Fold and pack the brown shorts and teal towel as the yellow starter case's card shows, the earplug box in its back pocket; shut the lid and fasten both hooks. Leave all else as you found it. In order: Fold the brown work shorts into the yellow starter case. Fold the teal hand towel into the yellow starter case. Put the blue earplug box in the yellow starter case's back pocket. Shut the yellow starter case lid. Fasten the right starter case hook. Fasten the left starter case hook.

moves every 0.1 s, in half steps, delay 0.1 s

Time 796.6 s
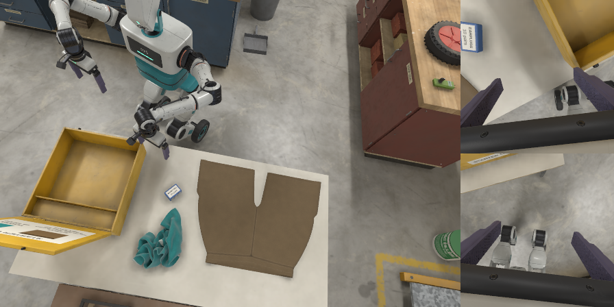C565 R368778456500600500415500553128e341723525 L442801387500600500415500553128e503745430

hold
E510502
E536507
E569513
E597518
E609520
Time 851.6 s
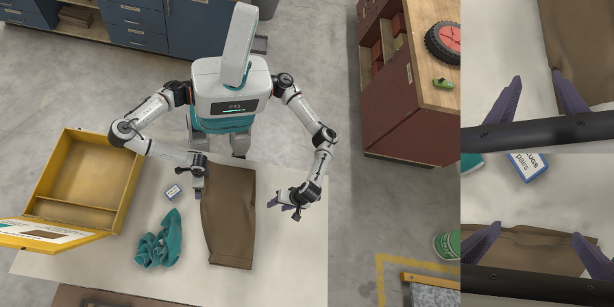C565 R493826356500600500501500600128e425731369 L578800324480598504403479516058e624754386

R499474482500506500500
R498476480498506501500
R500476477500504500500
R501476475500504500500
R505478474500506500500
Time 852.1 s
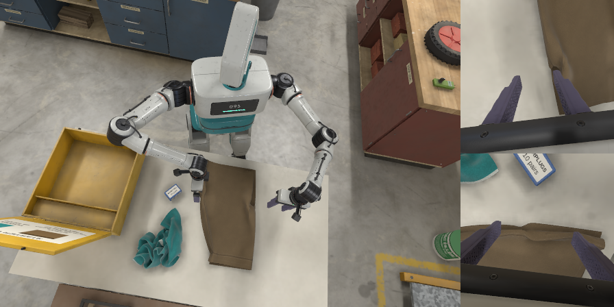C565 R493819350500600500506500600128e424729370 L578800324480598504403479516058e624754386

R506480471500506500500
R508480469500506500500
R508482471e517488495
R509486475500504500500
R509488479498504501500
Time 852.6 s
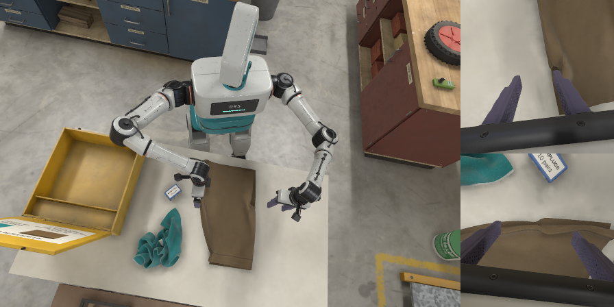C565 R495814342500600501511499599128e427727369 L578800324480598504403480516058e624754386

R504492486
R502496491
R501500498
hold
hold
R500500500500500500462 L498500501498504501532
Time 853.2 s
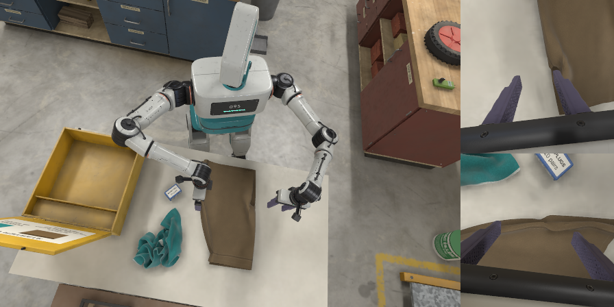C565 R496812339500600500512500599128e429726369 L578800324480598504403479516058e624754386

R501500498 L498500501498510501500
R503500495500502500500 L498502499498516499500
R503500495 L493502498497520497500
R503502495 L492502500495524497500
R505502495 L492502500496528499500e495494495
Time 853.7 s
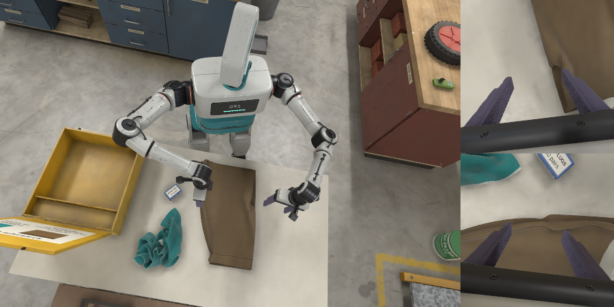C565 R496812339500600500513500599090e430726368 L577800324481598504406481527090e623754385

R507500494 L491504498496530499500e493494496
R505502495500502500500 L489506499495530497500e490498494
R505502495 L487508499495530497500e490502494
R504502493 L487506499495530497500e491500496
R504502493 L487506499495528497500
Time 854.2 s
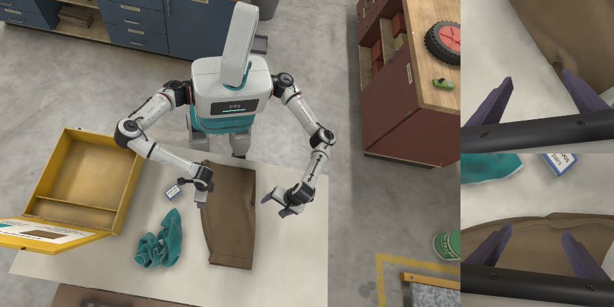C565 R498813337500600500514500599090e432726367 L574801323484599504417484553090e621753384

R505504495 L487508499495528497500
R507504494500502500500 L485510500495530497500
R507502494 L485510500495530497500
R505502495 L485510498495530497500
R505504495 L483510499494530500500
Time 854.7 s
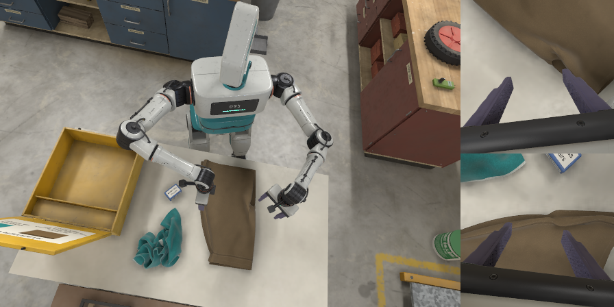C565 R499814335500600500515500599090e434726366 L570804323488599504435489575090e618754383

R506504492500502500500 L483512499496528499500
R506504492 L485512498495528497500
R505504495 L483512499495530497500
R505504495 L482512501495530497500
R507504494 L481514499497528497500
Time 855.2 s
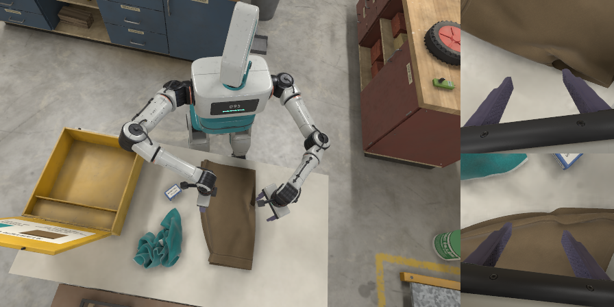C565 R501815334500600500516500599090e436727365 L565807323490600502460494591090e615755381

R507506494 L479516498497528497500
R506508492 L473518499496530495500
R506510492 L471520502496530495500
R506512492 L471524500499530496500e475500491
R506514492 L475528499499528496500
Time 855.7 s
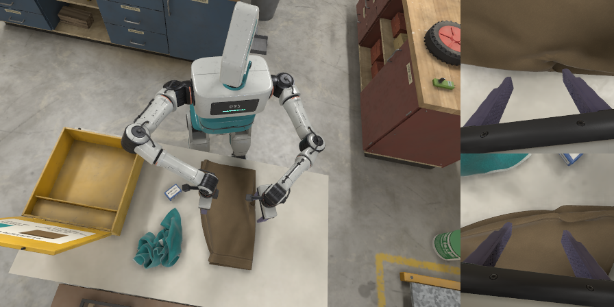C565 R503817332500600500516500599090e438728363 L559811323495600501487498599090e609757379

R505516495 L479528500496528495500
R505518496 L484532500497528497500
R504522499 L490536501499522498500
R502528499 L496540499499512498500
R502534499 L498542499499506498500
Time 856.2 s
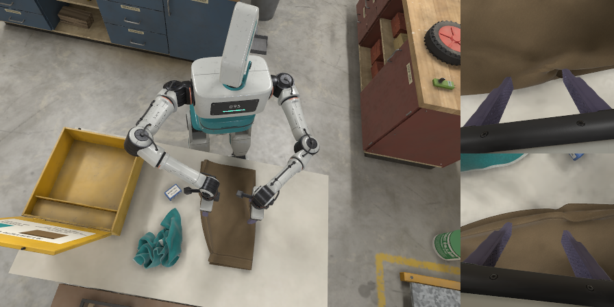C565 R504822330500600500516500599090e440731362 L554820323499600501513499599090e605759378

R502536499 L500542500
R500530500 L500532500
R500522500 L500522500
L500512500
R500504500
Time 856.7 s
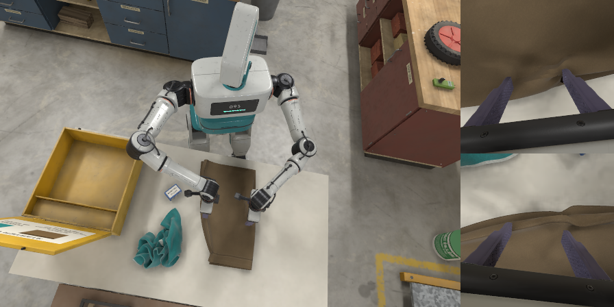C565 R504830330500600500516500599090e441735360 L553830323500600501516499599090e604764378

hold
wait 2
R500502500 L500502500
R500506500 L500506500
R500508500 L500508500
R500508500 L500506500
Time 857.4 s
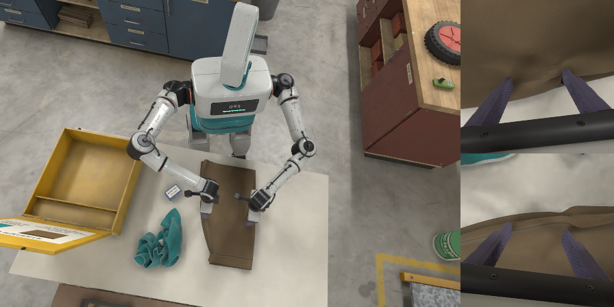C565 R504831330500600500516500599090e441736360 L553831323500600501516499599090e604765378

R500508500 L500506500
R500508500 L500508500
R500506500 L500508500
R500506500 L500506500
R500508500
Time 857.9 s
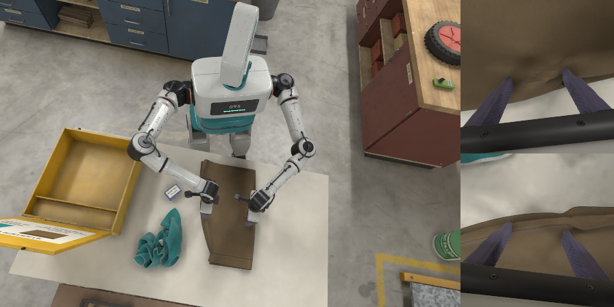C565 R504833330500600500516500599090e442737360 L553833323500600501516499599090e604766378

R498508501 L500504500
R498506501 L500504500
R500506500 L500504500
R500508500
R500508500 L500504500
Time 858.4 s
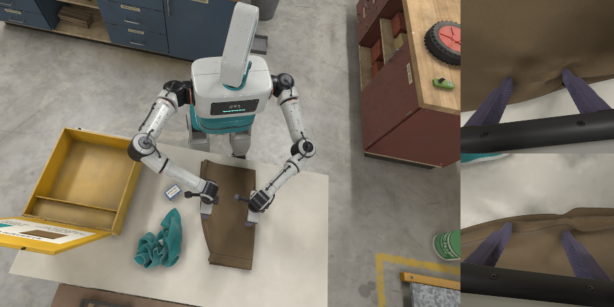C565 R504835330500600500516500599090e442738359 L553834323500600501516499599090e604766378

R500508500
R500510500 L499506498
hold
hold
hold
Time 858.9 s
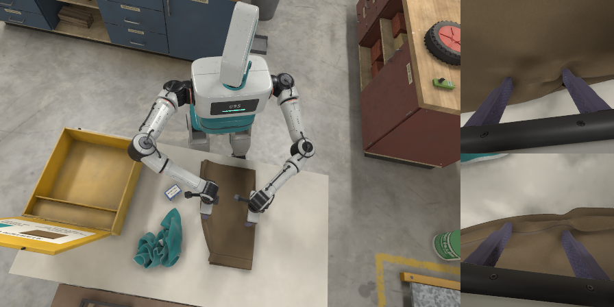C565 R504835330500600500516500599090e442738359 L553835323500600501516499599090e603767378

L500500500
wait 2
L499504498
hold
L500504500
L500504500
L500506500
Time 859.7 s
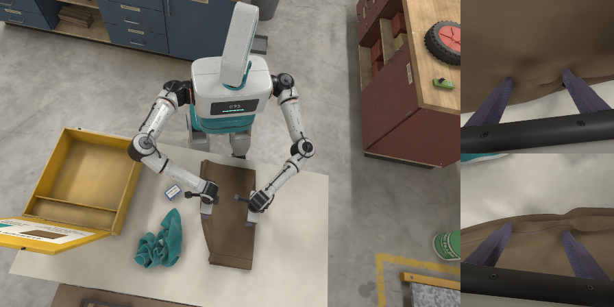C565 R504835330500600500516500599090e442738359 L553835323500600501516499599090e603767378

L499506498
hold
L500506500
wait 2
R500508500500500500490 L500506500500500500490
R500508500500500500490 L500506500500500500490
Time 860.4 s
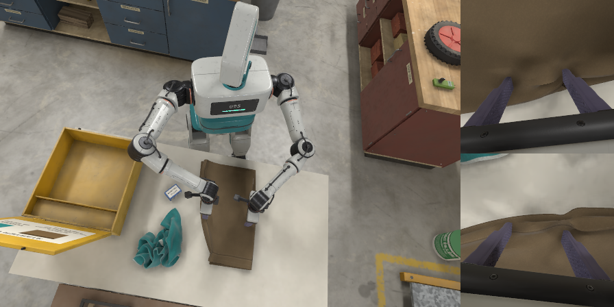C565 R504835330500600500516500599090e442738359 L553835323500600501516499599090e603767378

R500506500500500500490 L500508500500500500490
R500506500500500500490
R500508500500500500490
R500508500500500500490 L499506498500500500490
R498506501500500500490 L499506498500500500490
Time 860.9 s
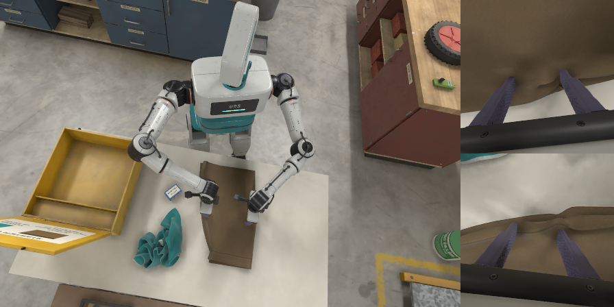C565 R504835330500600500516500599071e442738359 L553835323500600501516499599072e603767378

R498506501500500500490 L499508498500500500490
R498508499501502502490 L500506500498500501490
R499508498501500502490 L502506499500500500490
R500508500500500500490 L501508498501500502490
R498508501500500500490 L499506498500500500490
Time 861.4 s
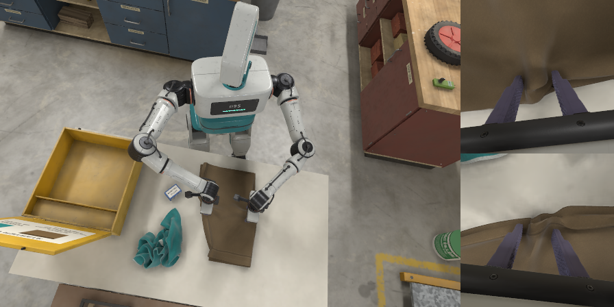C565 R504835330500600500516500599045e442738359 L553835323500600501516499599052e603767378

R498508501500500500490 L500506500500500500490
R498508501500500500490 L502506499500500500490
R498506501502500499490 L501506498500500500490
R498508501502500501490 L501508498500500500490
R500508500501500502490 L500506500500500500490
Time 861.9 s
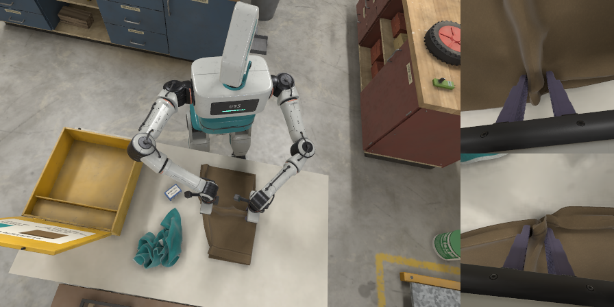C565 R504835330501600500516500599026e441738359 L553835323500600500516500599026e603767378

R500508500500500500490 L500506500500500500490
R498508501500500500491 L502506499500500500490
R498506501500500500491 L502506499500500500492
R498508499501500502494 L502506499502500499492
R498508499501500502494 L502508501502500499493
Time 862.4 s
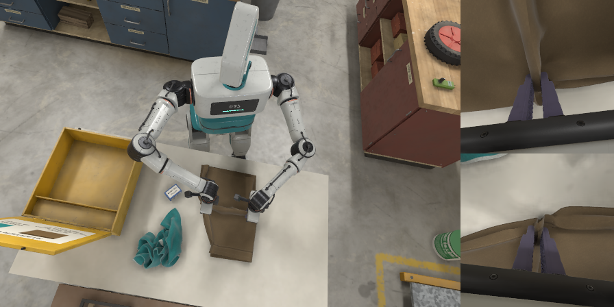C565 R504835330500600500516500599009e442738359 L553835323499600500516500599013e604767379

L502506501500500500494
L502506501500500500495
R498506501 L502508499501500498495
L502508499501500498495
hold
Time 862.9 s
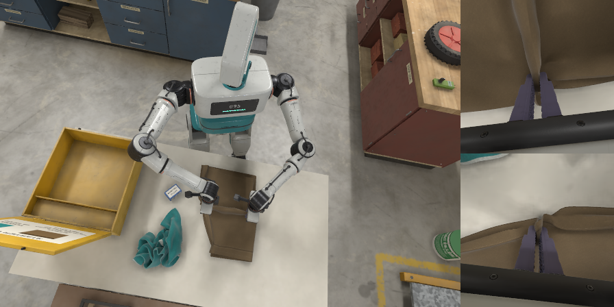C565 R504835330500600500516500599008e442738359 L553835323500600500516500599011e604767378

hold
L502506501
R498508501
hold
hold
R498506501
L502508501
hold
hold
R498508501
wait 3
R498502501 L502502501
R498498501 L502498501
R498490501 L502490499
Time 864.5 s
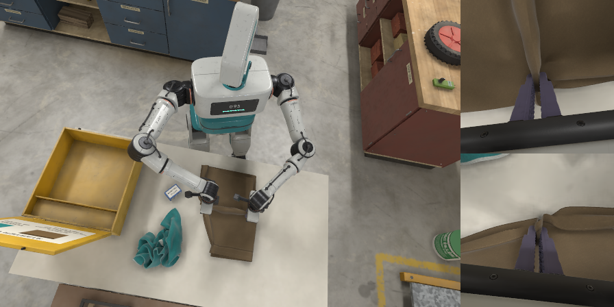C565 R504835330500600500516500599007e442738359 L553835323500600500516500599010e604767378

R498482501 L502480499
R500474500 L502474499
R500472500 L502472499
R500472500 L502470499
R498470501 L500470500
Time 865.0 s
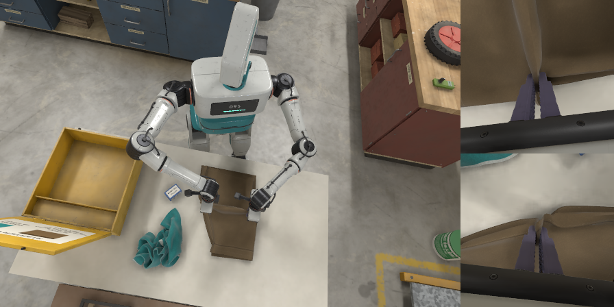C565 R504829330500600500516500599007e441735360 L553829323500600500516500599008e604765378

R498470501 L500470500
R498472501502500499500 L502470499
R500472500 L502472499
R500470500 L502472499
R498470501 L502470499
